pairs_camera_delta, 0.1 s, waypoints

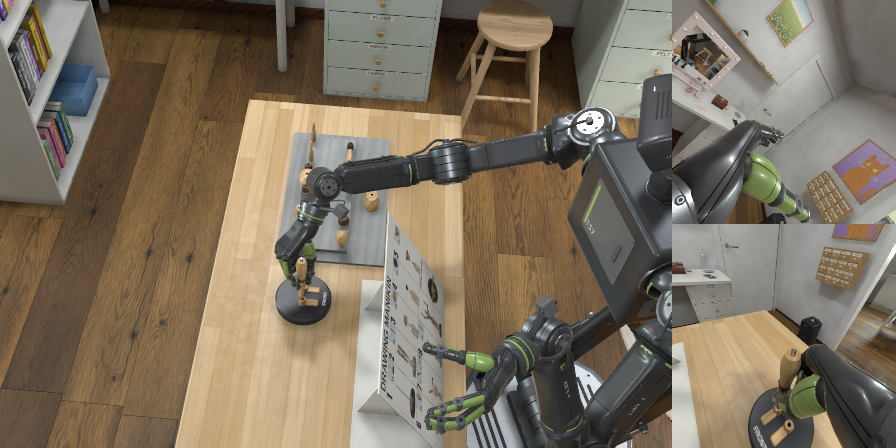R -74 127 1782, 18 88 44, -86 36 -37, 3, tips 15 35 124, 15 60 126, 7 46 63, -10 43 56, -22 42 51. L 146 238 1229, -100 -5 -2, 2 -73 68, 96, tips 15 12 123, 21 -106 124, 4 -106 125, -13 -107 122, -28 -104 102. Base. Camera 1599, 3 -61 -79

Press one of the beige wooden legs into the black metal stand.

R: position x=-1 y=+6 z=+7 rotation rx=+0.3 ry=+0.5 rz=-0.3 grip=-3 thumb thumb_x=+1 thumb_y=+15 thumb_z=-5 index index_x=+3 index_y=-15 index_z=-5 middle middle_x=+0 middle_y=+0 middle_z=+0 ring ring_x=+1 ring_y=-1 ring_z=+0 little little_x=+0 little_y=-1 little_z=+1 | L: position x=+0 y=+0 z=+0 rotation rx=+0.0 ry=+0.0 rz=+0.0 | base forward=+0 left=+0 turn_left=+0.0
